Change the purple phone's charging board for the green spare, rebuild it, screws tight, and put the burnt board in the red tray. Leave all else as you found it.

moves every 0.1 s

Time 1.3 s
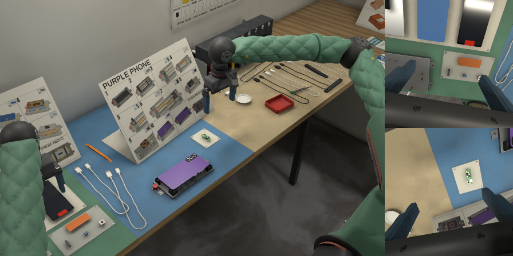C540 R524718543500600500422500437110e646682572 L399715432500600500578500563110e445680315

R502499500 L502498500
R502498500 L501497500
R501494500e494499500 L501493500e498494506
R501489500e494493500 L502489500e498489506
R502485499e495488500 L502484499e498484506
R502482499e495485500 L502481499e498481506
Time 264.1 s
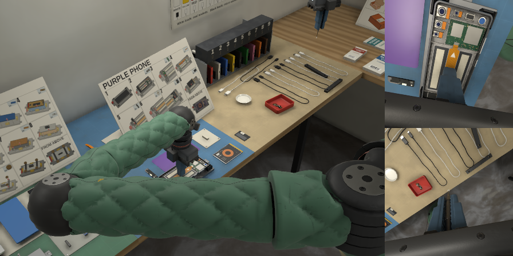C540 R619676608500600500593500536008e734615554 L491743484500600499569500428000e439652375

L500501498
hold
hold
hold
L499496499
L499492499
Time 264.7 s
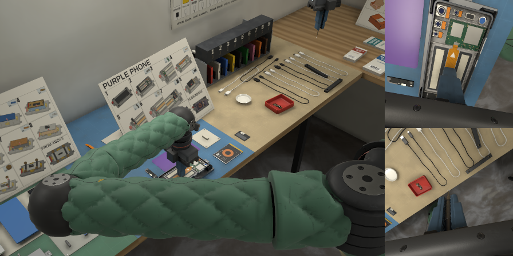C540 R619676608500600500593500536008e734615554 L491744484500600499569500428000e439652375

L500486499
L502483499501498499540
L506484503501491499540e501494510
L512486508500483500540
L518491513500474500540
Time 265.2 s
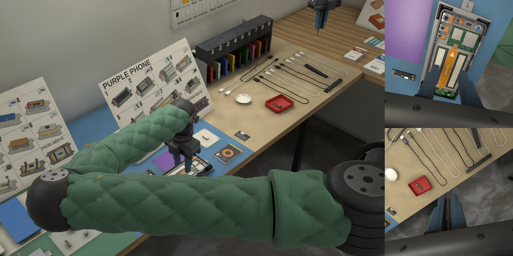C540 R619676608500600500593500536008e735615554 L493737486500600500577500437041e439649376

L522496516500467500540
L524499517500463500539
L524499517500463500500e506509532
L524499517500463500500e507508533
L524498517500464500500e508508533
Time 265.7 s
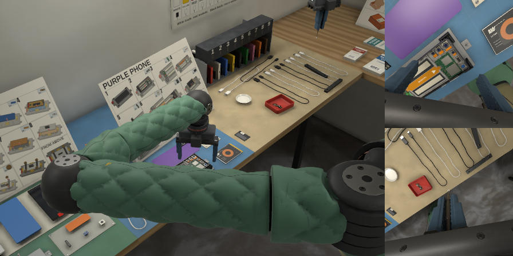C540 R619676608500600500593500536008e734615554 L505736495500600500600500495101e441653390

L524499517501464500500
L524499518501463500500
L524500517500463500500
L525500518500465500500e511511532
L528505520501473500500
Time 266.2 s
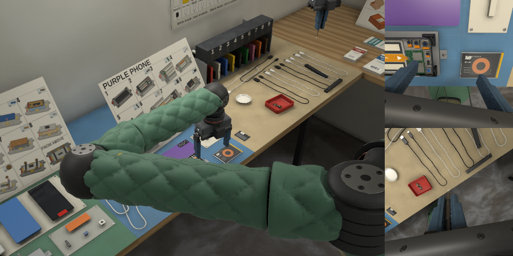C540 R619676608500600500593500536008e734615554 L518736505500600499583501556101e446658404

L531510523501483500500
L529512520500492499500
L523511517
L513506509
L505502502
